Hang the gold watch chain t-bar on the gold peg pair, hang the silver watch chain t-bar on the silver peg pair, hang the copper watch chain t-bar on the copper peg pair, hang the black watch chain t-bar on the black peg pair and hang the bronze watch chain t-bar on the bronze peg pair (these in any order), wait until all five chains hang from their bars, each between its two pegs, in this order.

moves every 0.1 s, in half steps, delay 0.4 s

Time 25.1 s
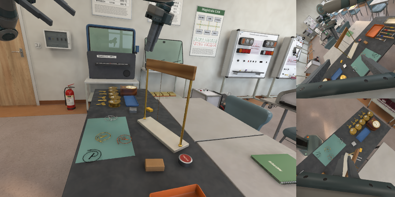C519 R498501427473594523562498579014e501463332 L409474420581559506475543414128e303486458

R453600466490452473500
R455600469493454473500
R458600469494454471500
R459598471496454472500
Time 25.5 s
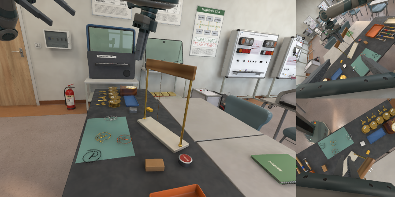C519 R488513421483598509540499591014e501466332 L409474420581559506475543414128e303486458

R458598473498452471500
R457598475500452472500
R457596475503452471500e494538506
R456596476503454471500e493538508
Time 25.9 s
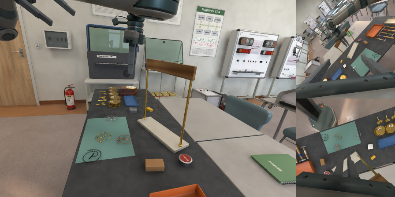C519 R481529416496600501516499599014e501471332 L409474420581559506475543414128e303486458

R456594476506454471500e493536508
R453594477507454472500
R452594479509454473500
R449596477511454474500
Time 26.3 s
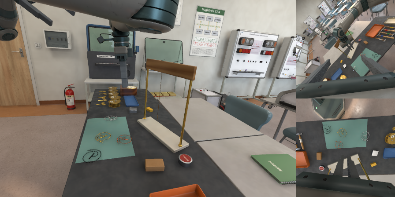C519 R475544412511599502491499600014e500477333 L409474420581559506475543414128e303486458

R446596478512454475500
R446598478513456478500
R448600479514458480500e481566501
R456602481513464482500e482564499
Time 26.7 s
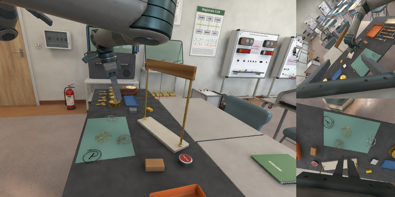C519 R469559409525596509467500594014e499483334 L409474420581559506475543414128e303486458

R463604483511470485500
R472600488509478489500
R482592492506486494500
R490576494
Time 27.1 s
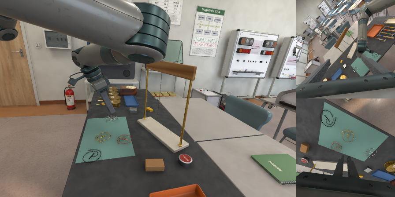C519 R461574406534591522446500584014e497493334 L409474420581559506475543414128e303486458

R493560496503496499500
R498540496
R497524498e493510505
hold
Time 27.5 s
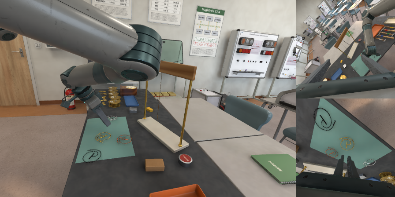C519 R456590404536588531435500576014e494503333 L409474420581559506475543414128e303486458

R498504499
hold
hold
hold
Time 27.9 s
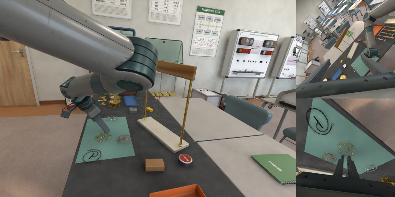C519 R456598404536587533434499575014e492508332 L409474420581559506475543414128e303486458

hold
hold
R501498498
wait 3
R499498497500500500497
R499500497
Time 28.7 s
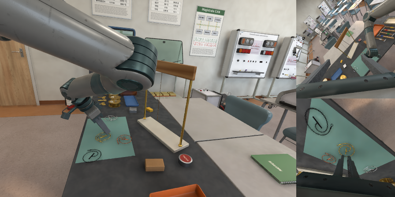C519 R456599404536587533433499575014e492508333 L409474420581559506475543414128e303486458

R498506496498496499500
R499510495499494497500
R497512494499492497500
R497512494
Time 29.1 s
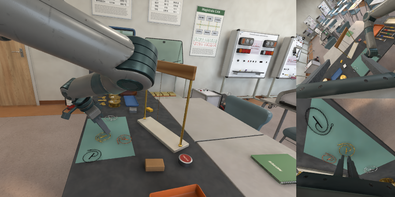C519 R456599404536587533433499575011e493507332 L409474420581559506475543414128e303486458

R498512496
R499514497
R498514499
R499512497
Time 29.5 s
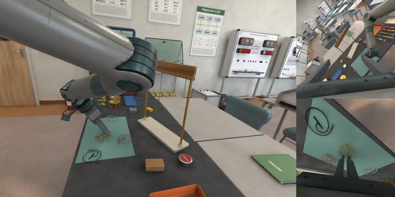C519 R456600403536587533431500573011e492508332 L409474420581559506475543414128e303486458

hold
R498498499
hold
hold
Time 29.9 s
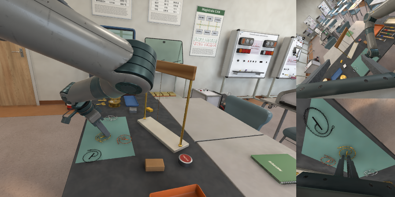C519 R456603403536587534431500572011e492509332 L409474420581559506475543414128e303486458

hold
hold
hold
R499498497500500500489
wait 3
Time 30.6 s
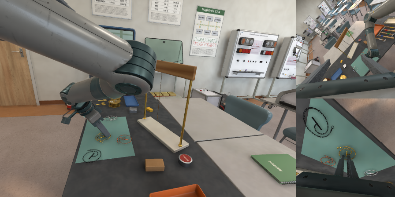C519 R456603403536587534431500572011e492510332 L409474420581559506475543414128e303486458

hold
hold
R498496499
R498492499
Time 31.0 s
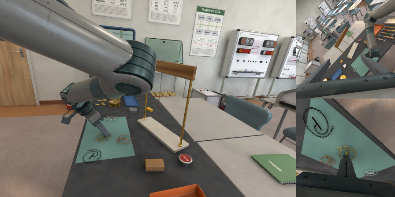C519 R456603403536587534431500572003e492510332 L409474420581559506475543414128e303486458

R500484500
R500472500500498500500
R500458500500496500500
R501444503500494500500
R500428504500492500500e520454498
R501414505500488500500e523444497
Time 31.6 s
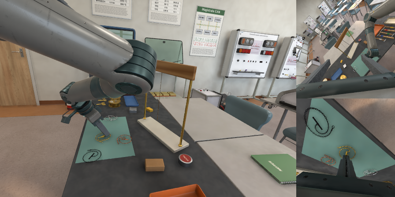C519 R456602403536587534431500572003e492509332 L409474420581559506475543414128e303486458

R500398507500486500500e525432496
R502386508500482500500e528424491
R504370509500480500500e529414487
R505362512500476500500e529408482
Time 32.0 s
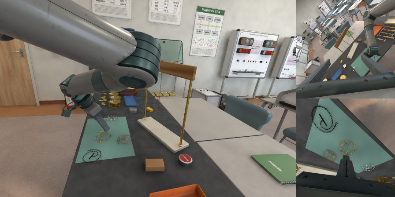C519 R456594404534587535428500570003e494505331 L409474420581559506475543414128e303486458

R505356515498474499500e528404479
R507354520500472500500e525398477
R512358528500472500500
R516362537500470500500
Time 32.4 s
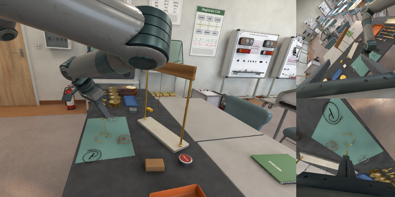C519 R457576405531587538422500563003e498494329 L409474420581559506475543414128e303486458

R522370545500470500500
R528378556500470500500
R533386566500470500500
R538394578500470500500e500438500
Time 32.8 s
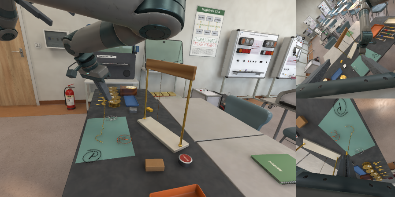C519 R458554409525587542414500551003e503479326 L409474420581559506475543414128e303486458

R544400588500470500500e494442510
R547408597502470501500e490448522
R552414605503470499500
R556418609503470499500
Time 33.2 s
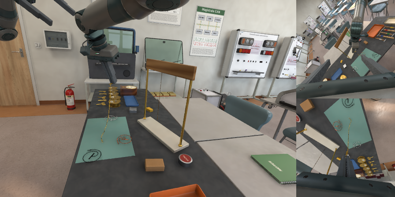C519 R463536417518587545407500536003e504467322 L409474420581559506475543414128e303486458

R563424611503470499500
R565430610501470498500
R573438605501470498500
R577446603501470498500e468492574
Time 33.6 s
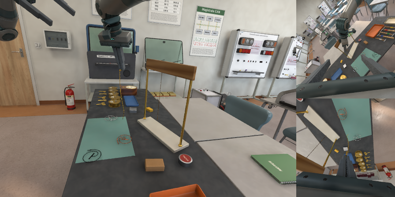C519 R470523432510587547402500521003e503459324 L409474420581559506475543414128e303486458

R585456596503470499500
R590464588503470499500
R595476572503470499500
R598484555501470498500
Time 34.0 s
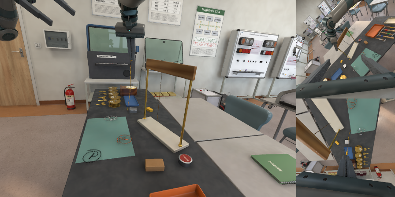C519 R481512449502588548400500505003e500456332 L409474420581559506475543414128e303486458

R598496530501470498500
R598504506501470498500
R597512480501470498500
R593518460501470498500
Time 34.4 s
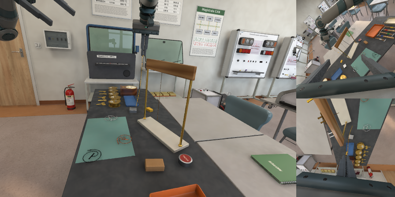C519 R495507463493587548401499488003e495456344 L409474420581559506475543414128e303486458

R587520438501472498500
R579520421501472498500
R570520404500472500500
R561518396500474500500e524508467
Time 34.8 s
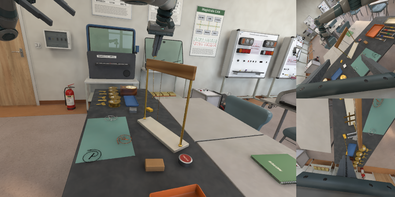C519 R510507465486587547404499472003e490459352 L409474420581559506475543414128e303486458

R553518397500476500500
R545516403500478500500
R536512415500480500500
R529510427498484499500
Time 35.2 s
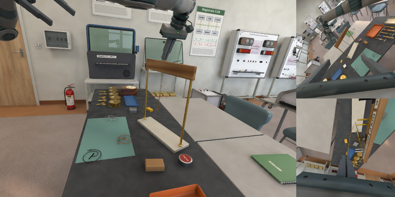C519 R523511453479587545409500458003e491461352 L409474420581559506475543414128e303486458

R522508443498488499500
R515506455498490499500
R509502468
R503500479
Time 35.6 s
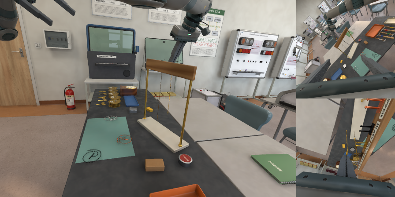C519 R531513439474587542415500448003e496463343 L409474420581559506475543414128e303486458

R500498488500498500500
hold
R496498495
R495498497
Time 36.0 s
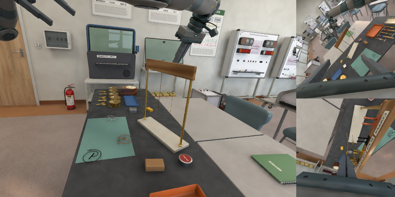C519 R534515433472587541418500443003e497464340 L409474420581559506475543414128e303486458

hold
hold
hold
hold
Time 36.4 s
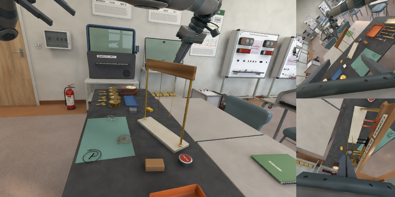C519 R534515432472587540418500443003e498464340 L409474420581559506475543414128e303486458

R490496497
hold
hold
hold
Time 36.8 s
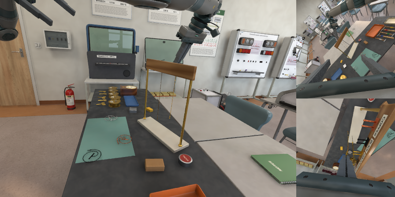C519 R534515432472587540418500443003e498464340 L409474420581559506475543414128e303486458

hold
hold
hold
hold
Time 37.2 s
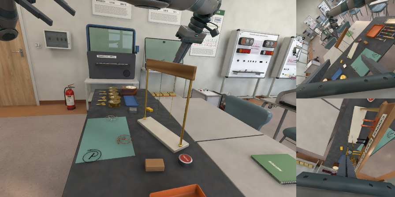C519 R534515432472587540418500443003e498464339 L409474420581559506475543414128e303486458

hold
hold
hold
hold
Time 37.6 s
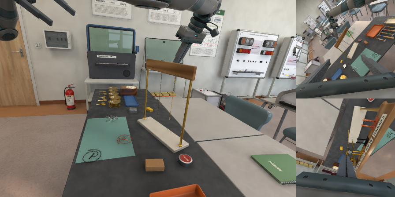C519 R534515432472587540418500443003e498464339 L409474420581559506475543414128e303486458

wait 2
R493498496
R488498493
R484500488
R477500484
R471502478
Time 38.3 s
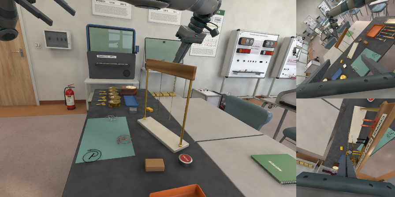C519 R534515432472587540418500443003e498464339 L409474420581559506475543414128e303486458

R466502478
R466504475
R466504478
R470506480
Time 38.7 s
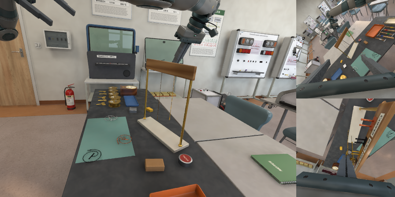C519 R532515431472587540418500443003e500465335 L409474420581559506475543414128e303486458

R477506484
R481504489
R488502493
hold
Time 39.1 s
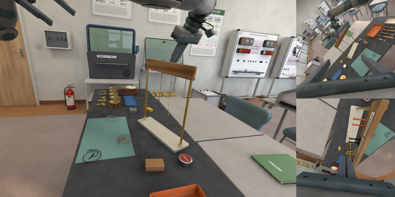C519 R528516427472587540418500443003e503466327 L409474420581559506475543414128e303486458

hold
hold
hold
R497498498
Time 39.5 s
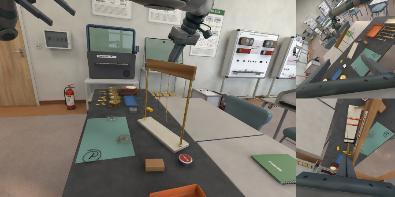C519 R525517426472587540418500443003e504467323 L409474420581559506475543414128e303486458

R498498499
hold
hold
hold
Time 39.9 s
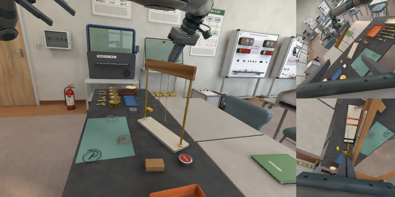C519 R525517425472587540418500443003e504468323 L409474420581559506475543414128e303486458

hold
hold
hold
hold
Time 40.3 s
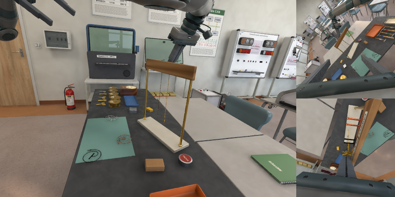C519 R525518425472587540418500443003e504468323 L409474420581559506475543414128e303486458

hold
hold
hold
hold
